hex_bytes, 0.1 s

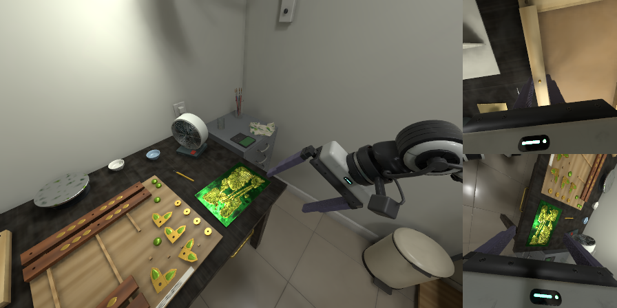R 158 347 253, -46 83 32, -71 -56 43, 128. L -751 553 -70, -1 100 0, -72 0 69, 33. Base. Camera 594, 0 65 76, 100 0 0

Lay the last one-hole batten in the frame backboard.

8008008008008008000008027FF8188017EC800D2E800800800
